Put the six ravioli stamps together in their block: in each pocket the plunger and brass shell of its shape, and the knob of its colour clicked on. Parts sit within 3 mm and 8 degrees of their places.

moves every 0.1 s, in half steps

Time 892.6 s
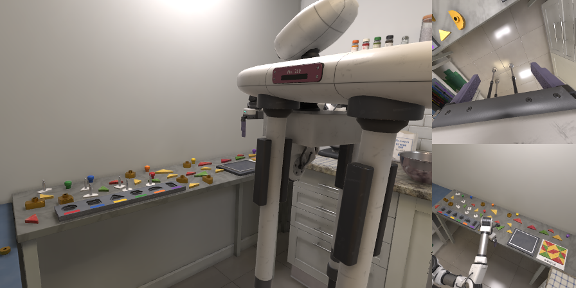C511 R548551563500600500590500543110e620518514

hold
B503502502
B511507506
B522514513
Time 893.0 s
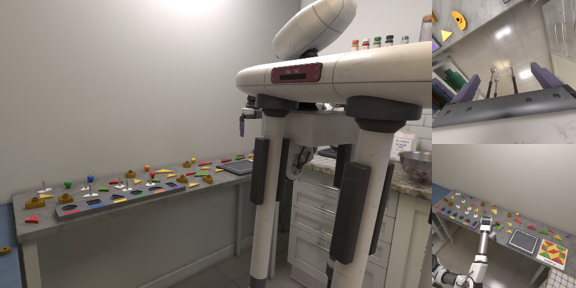C511 R547550563500600500590500543110e618518515

B534521520
B543527526
B550532530
B555535532
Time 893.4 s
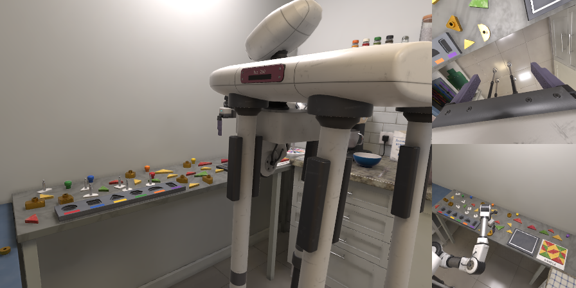C511 R515551571500600500586500550110e595518527

B558537534
B559538535
B556536534
B551533531
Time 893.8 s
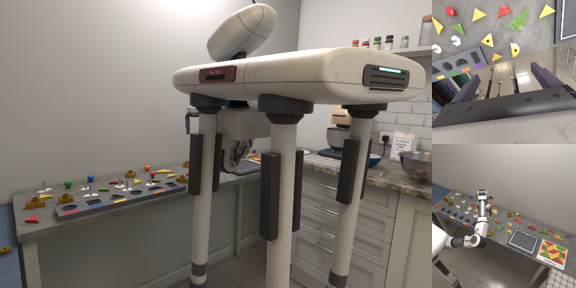C511 R476551578501600500581500558110e559518541

B544528526
B536523521
B526516515
B514509509
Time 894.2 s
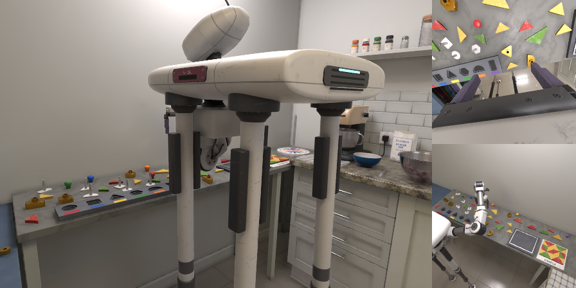C511 R453551580501600500578500563110e535518549

hold
hold
hold
hold
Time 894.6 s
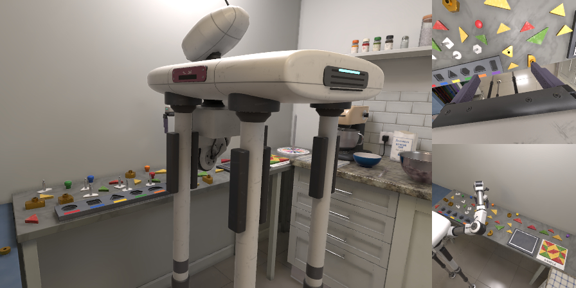C511 R453551580500600500578500563110e534518549

hold
hold
hold
R491514495500500500460
R478530490500500500460
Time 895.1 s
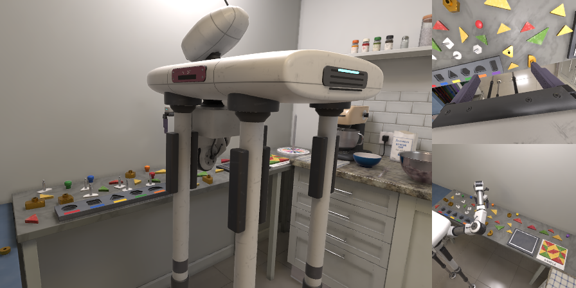C511 R452551580500600500578500563110e533518550

R461554483500504500460
R449570476500510500460
R442582472500516500460
R440582471499522502460
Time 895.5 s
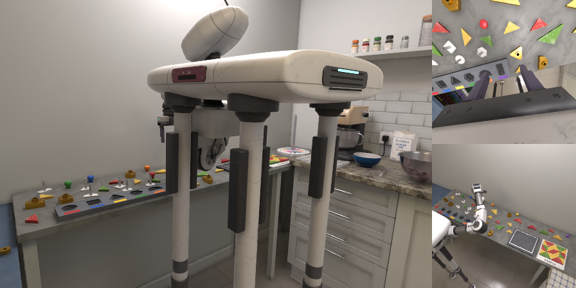C511 R443564575501600500582499558060e529521554

R440582471499524502468
R440584471499524502500e458510526
R440584471500524500500
R442582472500524500500
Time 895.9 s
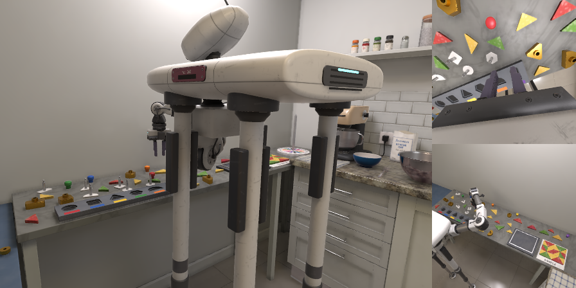C511 R431581570501600500590500543028e521524559

R448574474499520502500
R456566479501518503500
R471548486502512501500
R484532492500508500500
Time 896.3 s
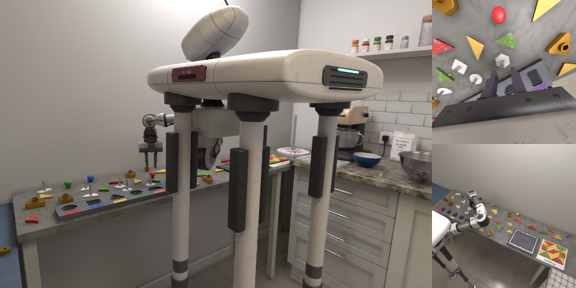C511 R423594566500600500595500532028e512527564

R492516497
hold
hold
hold
hold
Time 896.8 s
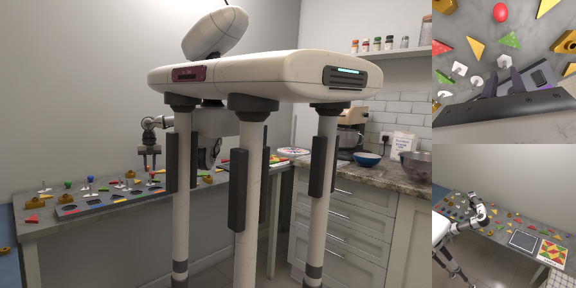C511 R421597565500600500595500530028e511528564

R503516497
R504534495
R504548495
R501552496
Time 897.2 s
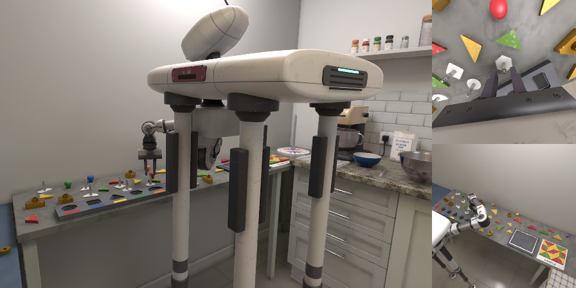C511 R422604565500600500595500530028e511531565

R501548498
R500540500500500500472
R499526502
R500514500
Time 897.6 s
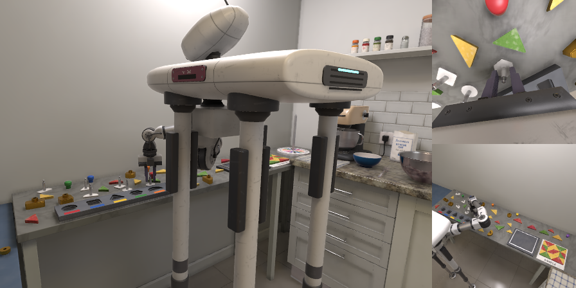C511 R422611565500600500595500530018e511535566

R500504500
hold
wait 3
R500482500
R499462496
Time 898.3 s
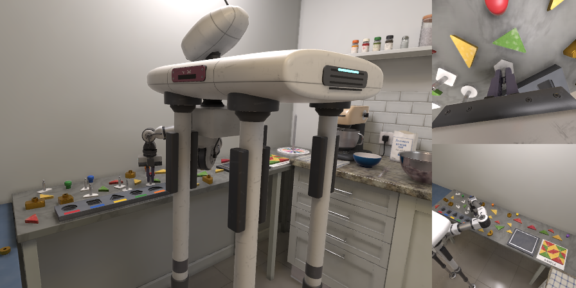C511 R422610564500600500595500530010e511534566

R497448478500502500500
R493446453500504500500
R487460426500506500500
R484478404500508500500
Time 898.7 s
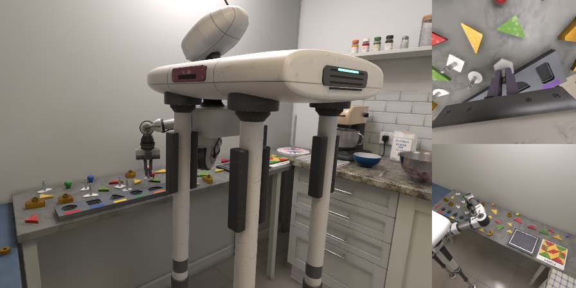C511 R421601558500600500596500529010e510528565

R483498393500508500500
R483506393500508500500e455514514
R484510402498508499500e452526518
R486512417498506499500
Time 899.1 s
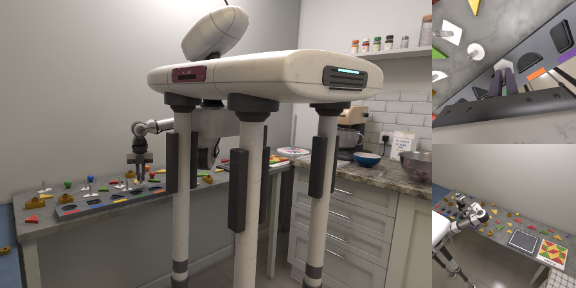C511 R417601535500600500597500522010e501529567

R490512442498504499500
R494512462
R498510482
R498508493
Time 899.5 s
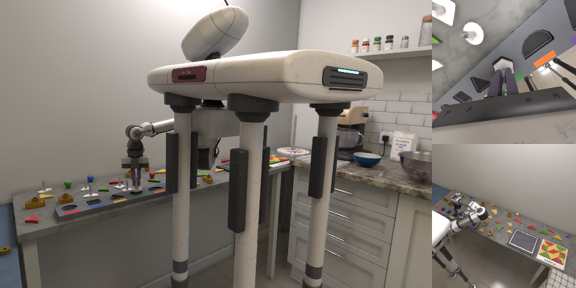C511 R416603527500600500598500521010e494529568

R500504500
hold
hold
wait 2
R500510500
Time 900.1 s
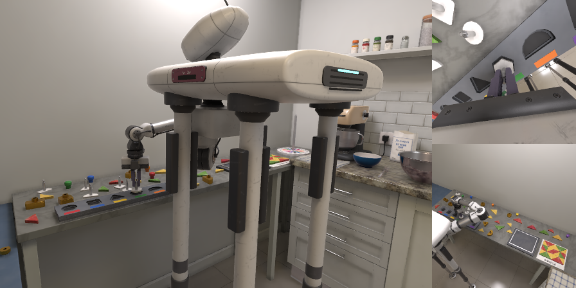C511 R416603527500600500598500521010e494529568

R498518499
R498520499
R498514499
R500512500
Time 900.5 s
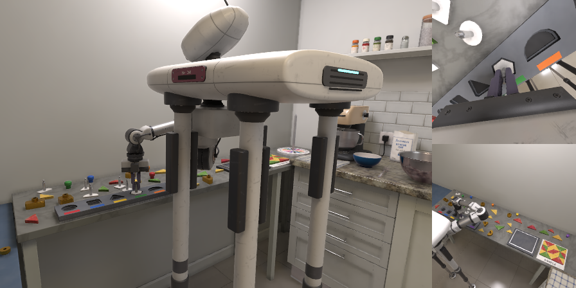C511 R415607527501600500598500521010e493531568

R501510498
hold
R500502500
hold
R500500500500502500500
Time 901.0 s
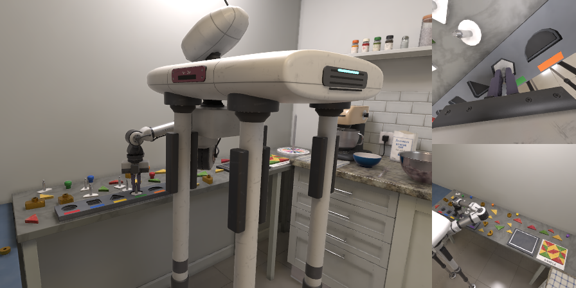C511 R415608526500600500598500521010e493532568

hold
hold
hold
R500500500500500500518
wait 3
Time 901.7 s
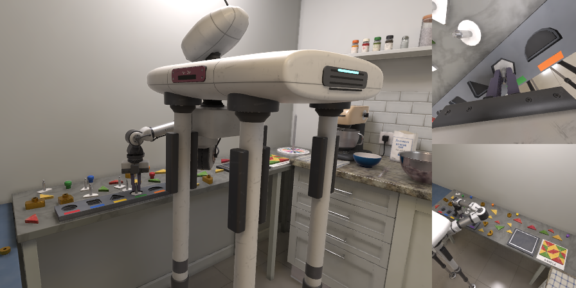C511 R415608526500600500598500520013e493531568

hold
hold
R500490500
R500472500
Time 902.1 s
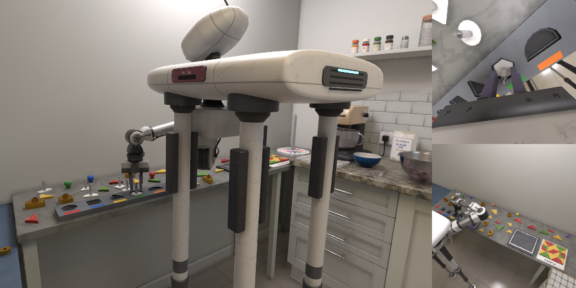C511 R415607526500600500598500520028e493531568

R499446504
R498424506
R492422525500500500510
R481440551
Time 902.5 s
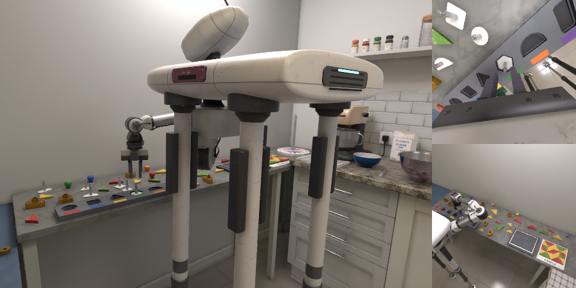C511 R414593529500600500598500520028e496526566

R468470576
R461496592
R457512602500502500500
R459520604
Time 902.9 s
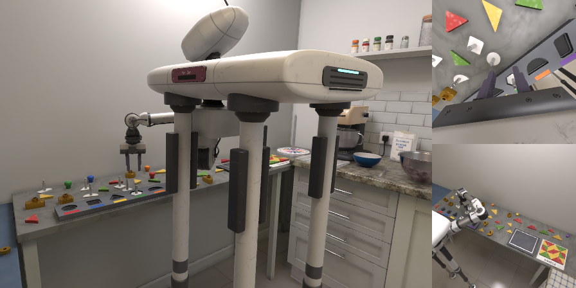C511 R407592548500600499598500519038e495528567

R459522604
R459524604
R457524604
R456524606502502501500
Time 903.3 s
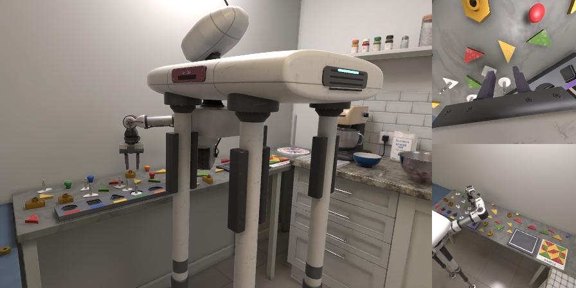C511 R398596569500600499598500519038e490533569

R457524604
R459524604
R461524599
R464526589
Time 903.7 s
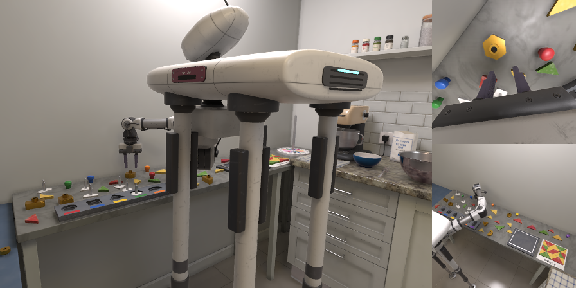C511 R391601589500600499598500518038e480539570

R470524570
R480522548
R487514525
R495508509
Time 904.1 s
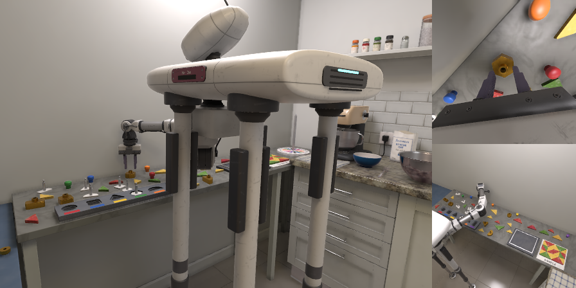C511 R387604597500600499598500518038e473543570

hold
hold
hold
hold
R498508499
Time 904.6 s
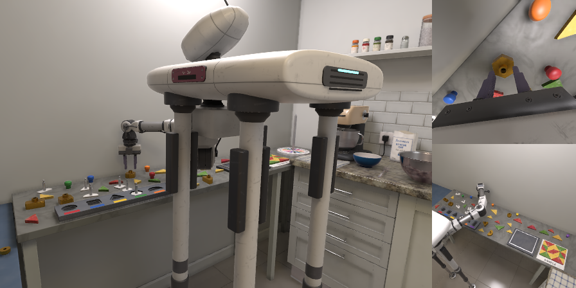C511 R387605597500600500598500518038e473543570

R498518499
R498522499
R500520500500502500462
R501514498
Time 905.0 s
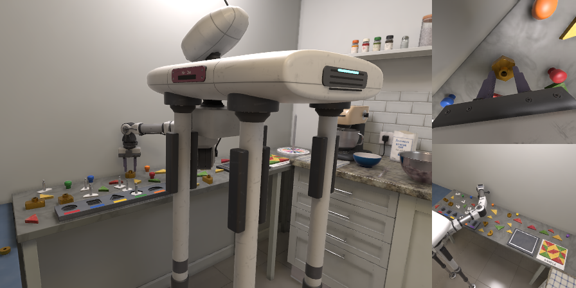C511 R387609597500600500598500518038e473545570

hold
R500502500
hold
hold
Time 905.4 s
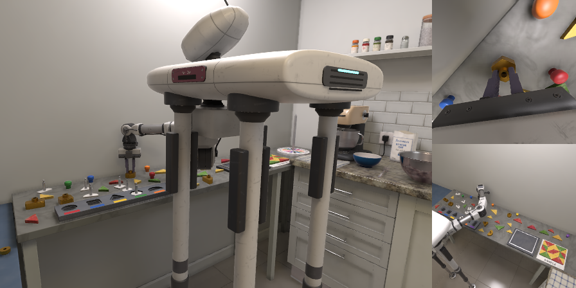C511 R387609597500600500598500517021e473545570

hold
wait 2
R501482496
R506462489
R513444467500498500500
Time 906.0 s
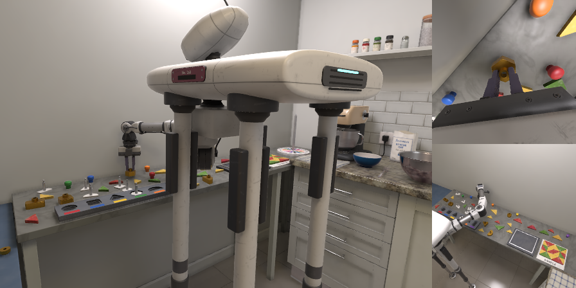C511 R388605596500600500598500517020e474543570

R526438441
R534448417500498500500
R540464406500498500500
R541478398500496500500
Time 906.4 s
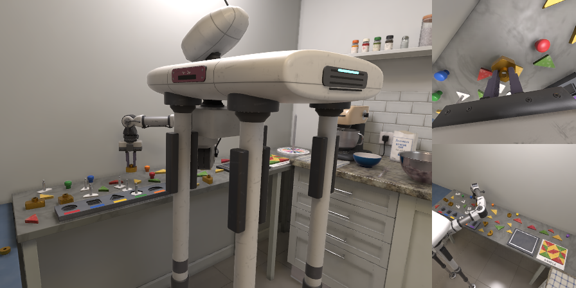C511 R394596579500600501598500519020e483536570

R542482394
R542482394498496499500
R544484394
R541486396498496499500
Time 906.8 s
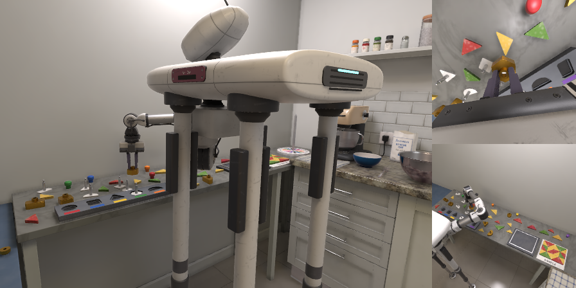C511 R403593558500600500598500521020e492532569

R542486394
R541484396500496500500e518472489
R543484396e516470489
R540488406
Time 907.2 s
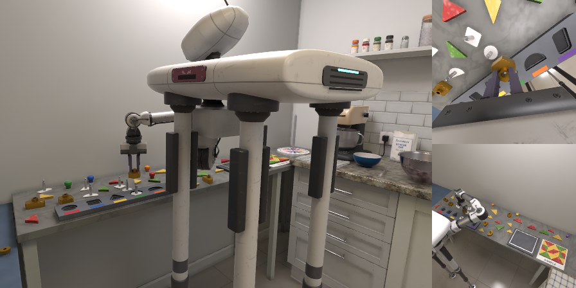C511 R411590538500600501597500524020e496526567

R534494417498498499500
R524498441
R515502461
R506504481
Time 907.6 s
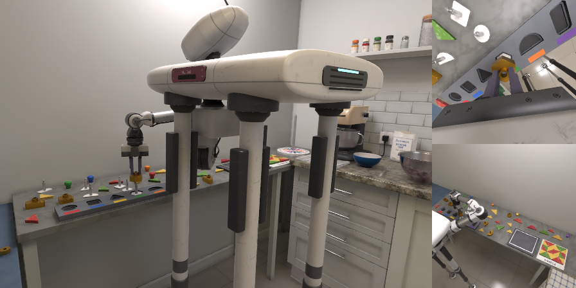C511 R415590527500600500597500524020e497524566

R501504492
hold
R500502500
hold
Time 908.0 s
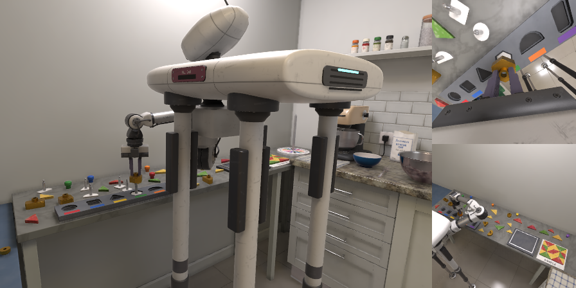C511 R415591526500600500597500524020e496524566

hold
R500498500
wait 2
R498514499
R499532497
R499546497500498500500
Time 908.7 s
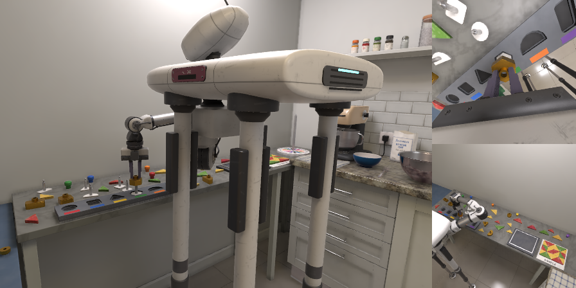C511 R415595526500600500597500524020e496525566

R500548500
R500542500
R500536500
R500528500
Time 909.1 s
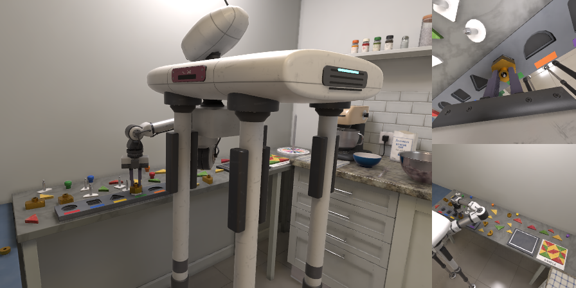C511 R415603526500600500597500525020e494529568

R500522500
R501512498
hold
R500500500
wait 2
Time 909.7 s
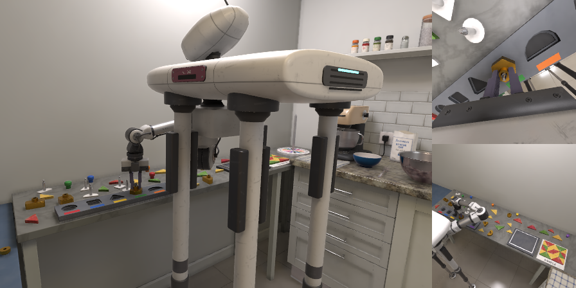C511 R415606526500600500597500525020e494531568

R500500500500500500517
hold
hold
hold
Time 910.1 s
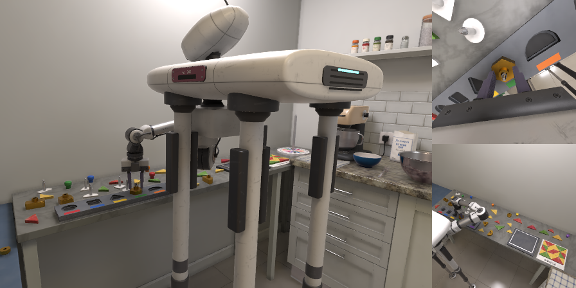C511 R415606526500600500597500525037e494531568

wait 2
R500490500
R500474500
R499452504
R496434507
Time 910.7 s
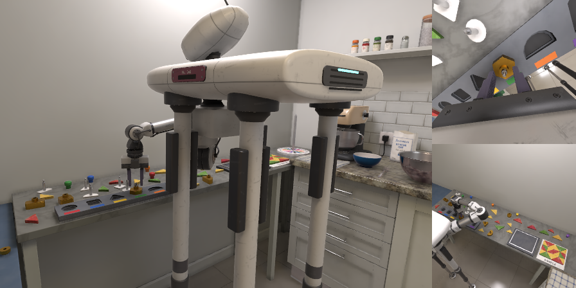C511 R415602526500600500597500525037e494529568

R480434521500498500490
R459454541
R440482560500496500500
R432504572500496500500
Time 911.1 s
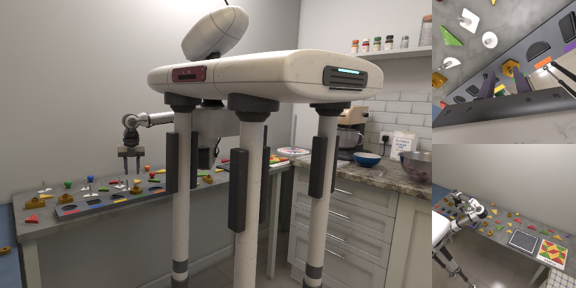C511 R408591533500600500596500527033e492526567

R428516575500496500500
R426524574500496500500
R430526571502496501500
R439528564
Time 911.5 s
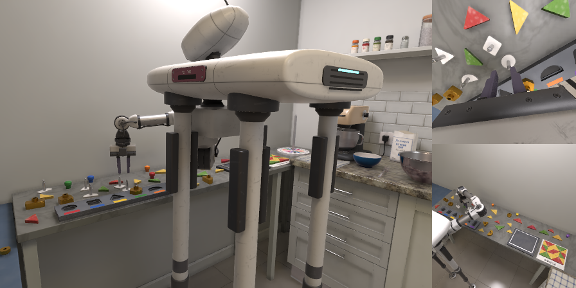C511 R394595548500600499596500529027e482531568

R452524549502498501500
R468522532
R484516518
hold
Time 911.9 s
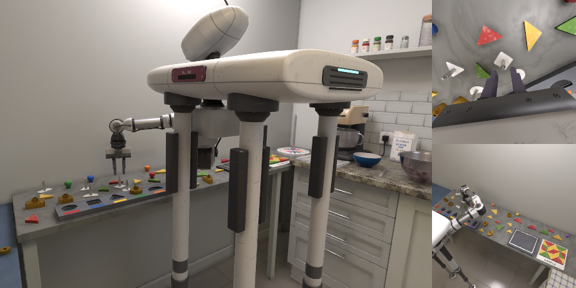C511 R387600555500600500595500530027e476535569

hold
hold
R500500500
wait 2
R500522500
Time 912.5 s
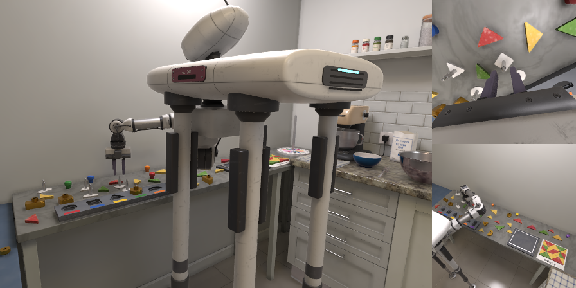C511 R387600556500600500595500530027e476535569

R497544501
R498556499
R498550499500500500473
R500534500
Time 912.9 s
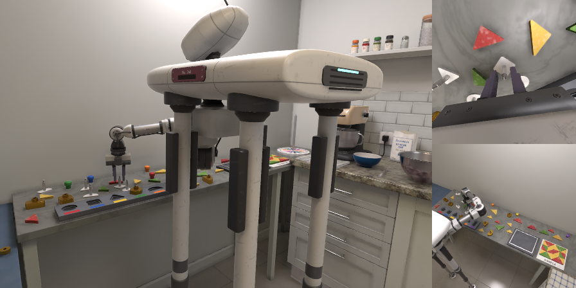C511 R387608556500600500595500530027e475539570

R500516500
R500504500
hold
hold
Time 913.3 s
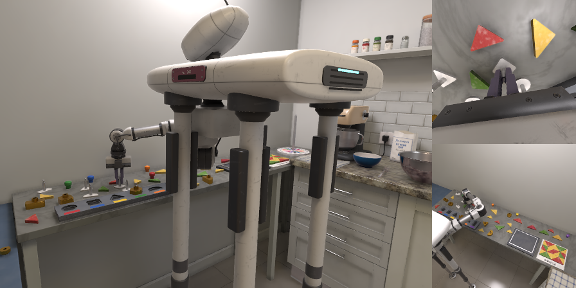C511 R387611556500600500595500530010e475540570

hold
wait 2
R501480498
R501458492
R496444467500504500500
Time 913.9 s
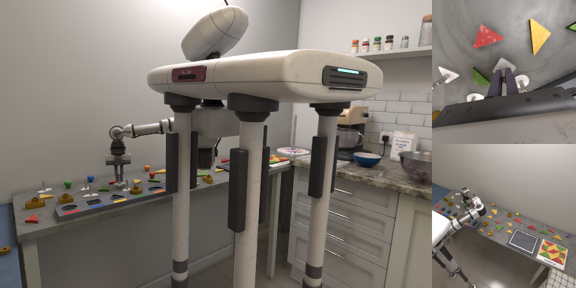C511 R387606555500600500595500530010e475538569

R494446437500510500500
R491464406500516500500
R489482389500522500500
R489498380498526499500
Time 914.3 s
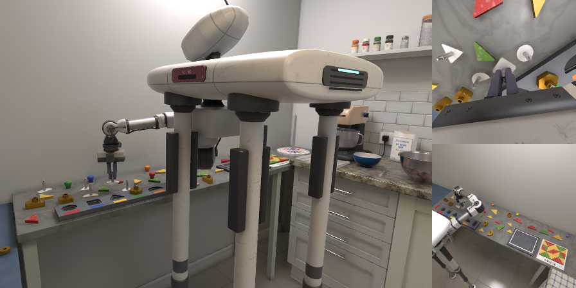C511 R385600536500600501598500518010e470532567

R488504380498526499500
R489506380498526499500
R489506380500526500500
R491508389500522500500
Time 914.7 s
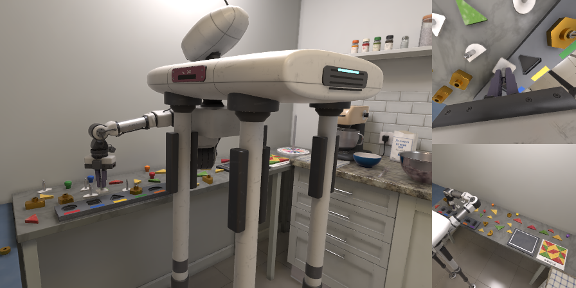C511 R383601515500600500600500502010e458529563

R493508403500518500500
R494510430497514501500
R496512454
R496510480498504499500
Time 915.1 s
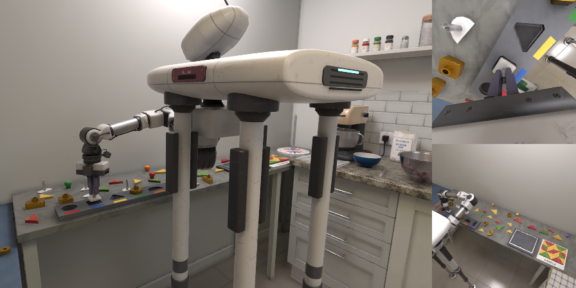C511 R381603499500600500600500492010e448529559

R498506493
hold
hold
R500500500
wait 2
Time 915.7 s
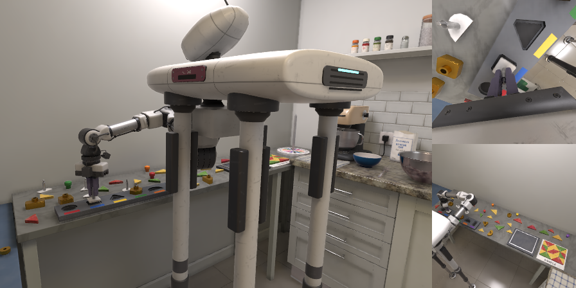C511 R381603499500600500600500492010e447529558

R500510500
R500518500
R500520500
R497514501
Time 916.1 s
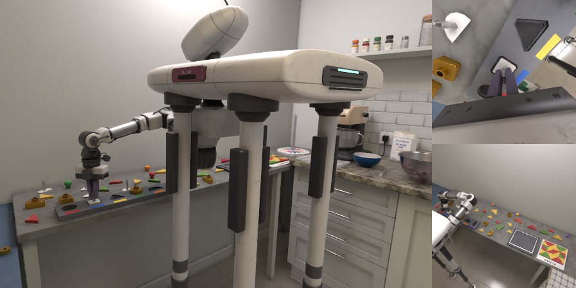C511 R381606499500600500600500492010e447530558

R498512499
R500510500
hold
hold
R500500500
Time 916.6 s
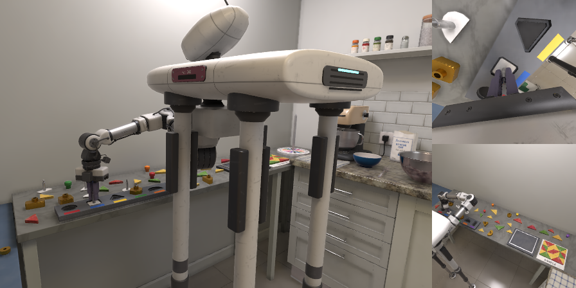C511 R381608499500600500600500492010e446531558

hold
hold
R500500500500500500518
hold
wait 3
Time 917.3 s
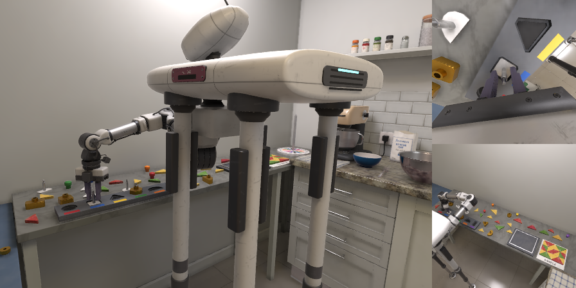C511 R381608499500600500600500492028e446531558

hold
R500490500
R500472500
R499448502500498500500
R497424503500496500500
